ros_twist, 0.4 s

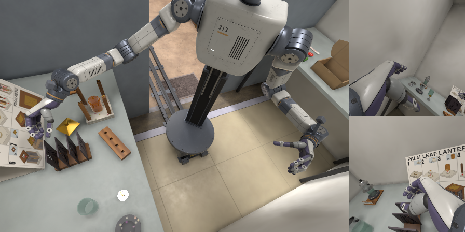R 692 -507 216, 65 48 -59, 61 -79 3, 17, tips 15 31 124, 21 63 125, 4 63 125, -13 63 121, -28 65 110. L 384 360 257, 43 -88 -19, -85 -34 -40, 96, tips 15 12 123, 21 -106 124, 4 -106 125, -13 -107 122, -28 -104 102. Base. Camera 783 -21 855, -52 -10 -85, -38 92 12

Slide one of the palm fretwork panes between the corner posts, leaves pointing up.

right_twist: {linear: {x: 0.062, y: -0.009, z: -0.054}, angular: {x: -0.01, y: -0.07, z: 0.40}}
right_gripper: {position: 0.017}
right_thumb: {thumb_x: 0.000, thumb_y: 0.000, thumb_z: 0.000}
right_index: {index_x: 0.000, index_y: 0.000, index_z: 0.000}
right_middle: {middle_x: 0.000, middle_y: 0.000, middle_z: 0.000}
right_ring: {ring_x: 0.000, ring_y: 0.000, ring_z: 0.000}
right_little: {little_x: 0.000, little_y: 0.000, little_z: 0.000}
left_twist: {linear: {x: 0.000, y: 0.000, z: 0.000}, angular: {x: 0.00, y: 0.00, z: 0.00}}
left_gripper: {position: 0.096}
left_thumb: {thumb_x: 0.000, thumb_y: 0.000, thumb_z: 0.000}
left_index: {index_x: 0.000, index_y: 0.000, index_z: 0.000}
left_middle: {middle_x: 0.000, middle_y: 0.000, middle_z: 0.000}
left_ring: {ring_x: 0.000, ring_y: 0.000, ring_z: 0.000}
left_little: {little_x: 0.000, little_y: 0.000, little_z: 0.000}
cmd_vel: {linear: {x: 0.000, y: 0.000}, angular: {z: 0.000}}
